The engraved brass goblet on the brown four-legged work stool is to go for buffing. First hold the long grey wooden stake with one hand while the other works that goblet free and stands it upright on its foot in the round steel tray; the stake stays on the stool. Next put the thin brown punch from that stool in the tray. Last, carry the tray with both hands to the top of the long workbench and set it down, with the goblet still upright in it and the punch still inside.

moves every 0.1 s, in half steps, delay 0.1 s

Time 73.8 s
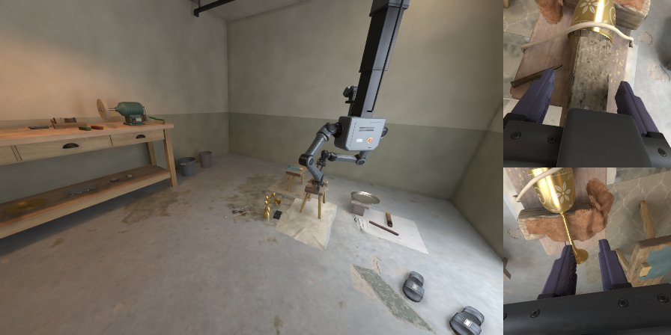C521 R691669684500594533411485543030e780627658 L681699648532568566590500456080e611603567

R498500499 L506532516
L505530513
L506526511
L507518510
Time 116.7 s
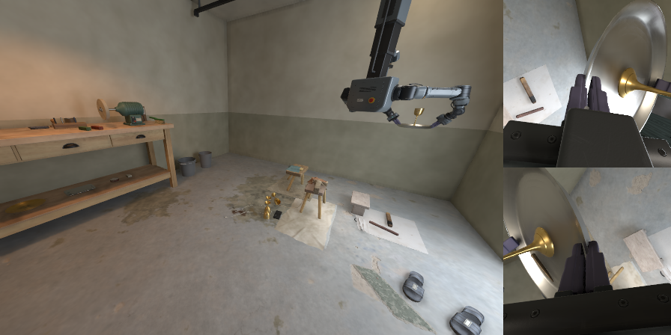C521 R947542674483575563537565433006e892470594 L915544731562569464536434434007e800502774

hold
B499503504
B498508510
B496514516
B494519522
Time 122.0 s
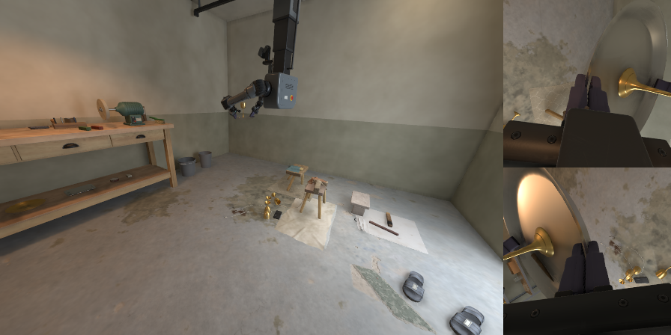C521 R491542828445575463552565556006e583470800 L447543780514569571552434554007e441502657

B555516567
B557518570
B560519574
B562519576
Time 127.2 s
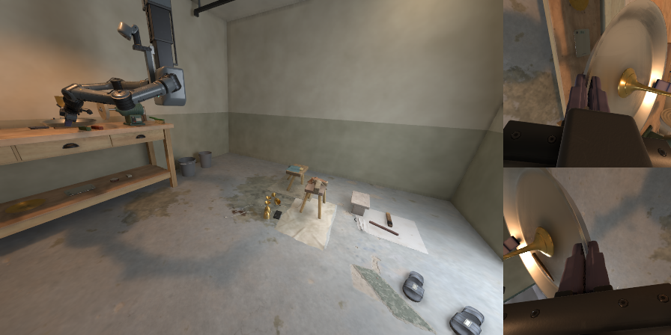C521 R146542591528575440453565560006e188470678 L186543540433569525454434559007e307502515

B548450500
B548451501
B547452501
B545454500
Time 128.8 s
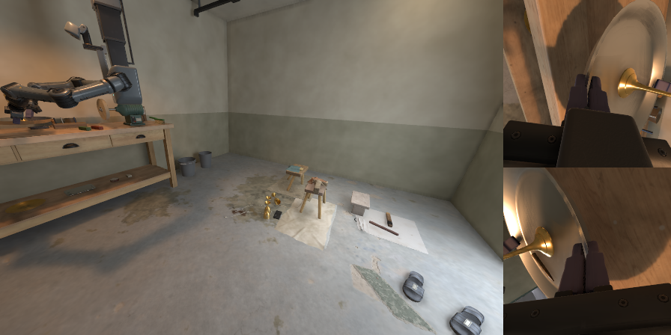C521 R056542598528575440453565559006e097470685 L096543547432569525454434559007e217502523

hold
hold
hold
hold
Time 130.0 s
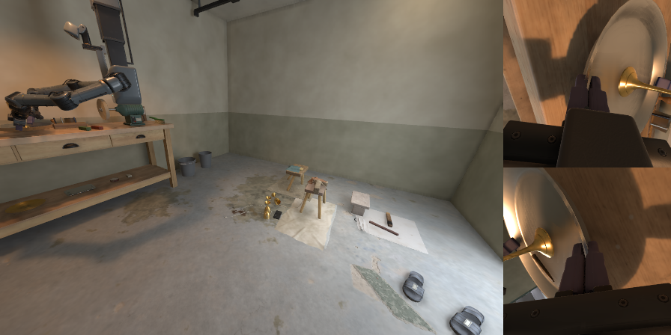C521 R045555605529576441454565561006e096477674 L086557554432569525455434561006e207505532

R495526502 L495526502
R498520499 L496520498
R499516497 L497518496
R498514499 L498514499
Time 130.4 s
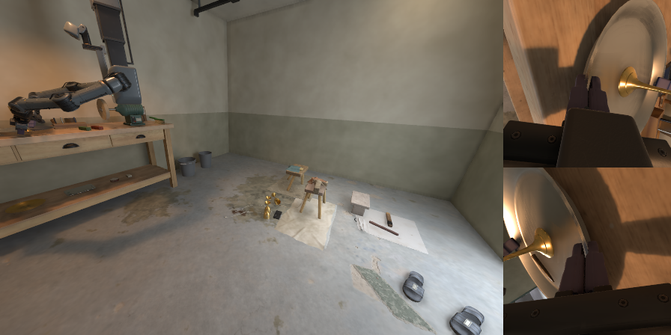C521 R043562606528576441454564561006e097481670 L084564555432569525455434561006e205508536

R500508500 L498508499
hold
hold
R501500498
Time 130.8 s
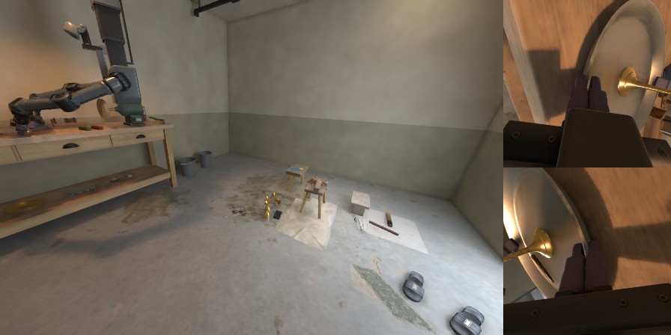C521 R043564606529575441454565560006e097483669 L084564555432569525455434561006e205508536

R501500498499496502513 L501510498504494497513
hold
hold
hold
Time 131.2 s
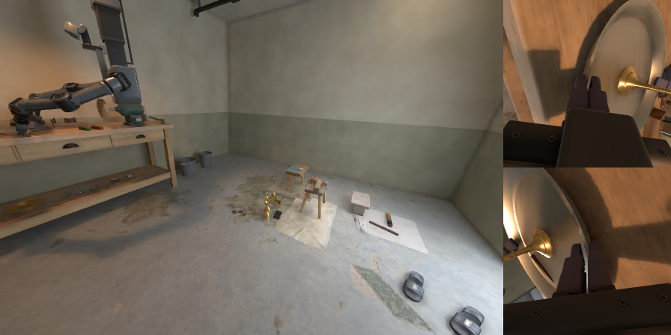C521 R043564605529575441454565560017e098483668 L084564555432569524455434560006e205508536

hold
hold
hold
L503508499500500500500
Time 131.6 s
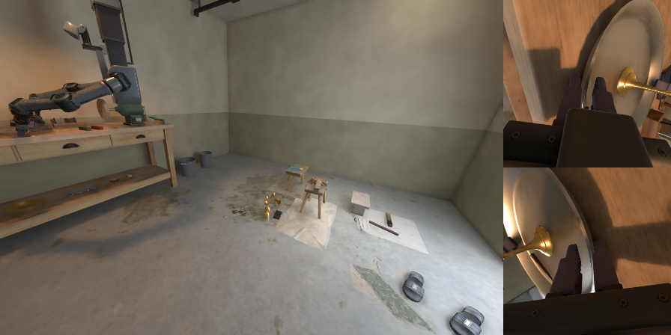C521 R043564605529575441453565559019e098483669 L084565555432569524453434559018e205508536

R499498502 L503506499
R495486511 L513494495
R490470522 L527480490e525496470
R486458529 L535462487
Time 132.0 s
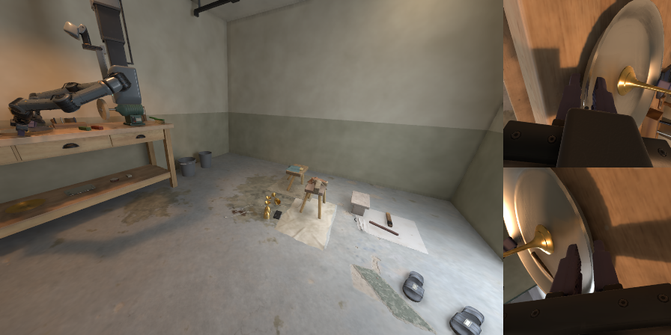C521 R042562607529575441452565559019e097482669 L086563554432569524453434558019e206509535

R486446531 L535450487
R488432525 L528434491
R491422520 L521424492
R495434511 L511436494
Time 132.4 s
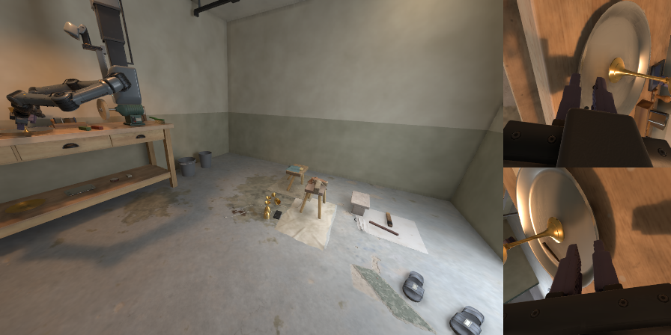C521 R040549613529575441452565559019e096474674 L093551552432569524454434559019e213506527

R497456507500500500500 L506458496
R501480503 L504478500
R502496501
L500500500
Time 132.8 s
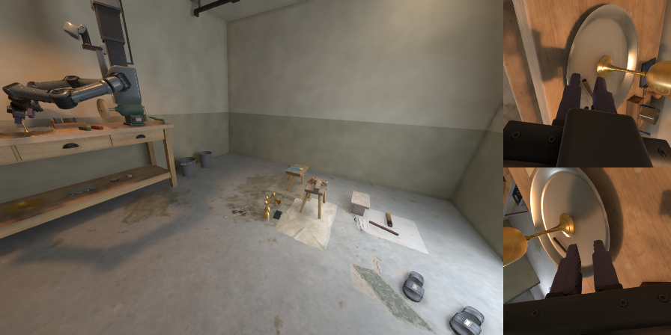C521 R039540615529575441452565559019e096468677 L094543551432569524453434559019e214503524

hold
hold
R500500500
hold
R503500499
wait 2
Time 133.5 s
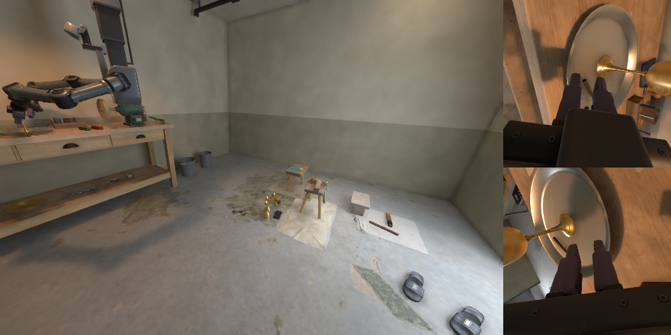C521 R039540614529575441452565559019e096468677 L094543551432569524453434559019e214503524

hold
hold
hold
hold
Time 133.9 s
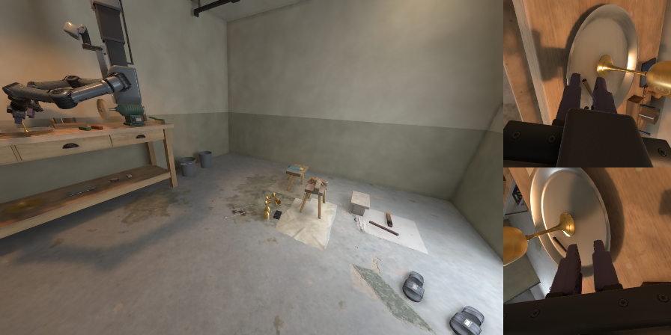C521 R039540614529575441452565559019e096468677 L094543551432569524453434559019e214503524

hold
hold
hold
hold
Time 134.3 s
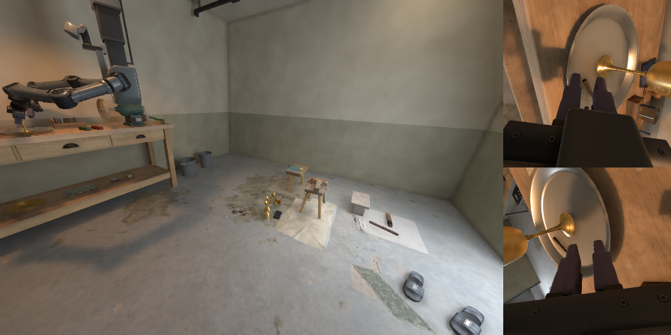C521 R039540614529575441452565559019e096468677 L094543551432569524453434559019e214503524

done
